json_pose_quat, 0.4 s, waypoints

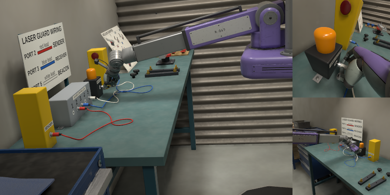R 855 29 39, 44 13 -89, 27 -96 -1, 0, tips 15 37 102, 19 60 104, 7 33 70, -8 28 64, -17 31 56. Base. Camera -12 1655 527, 35 -89 -29, -94 -33 -11
{"arm": {"position": [0.855, 0.029, 0.039], "rotation": [0.036, -0.962, -0.131, -0.236], "gripper": 0.000, "thumb": [0.015, 0.037, 0.102], "index": [0.019, 0.060, 0.104], "middle": [0.007, 0.033, 0.070], "ring": [-0.008, 0.028, 0.064], "little": [-0.017, 0.031, 0.056]}, "base": [0.000, 0.000, 0.000]}

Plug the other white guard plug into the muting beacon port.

{"arm": {"position": [0.844, 0.028, 0.038], "rotation": [0.036, -0.962, -0.132, -0.235], "gripper": 0.001, "thumb": [0.020, 0.046, 0.098], "index": [0.021, 0.051, 0.099], "ring": [-0.008, 0.029, 0.063], "little": [-0.017, 0.031, 0.057]}, "base": [0.000, 0.000, 0.001]}
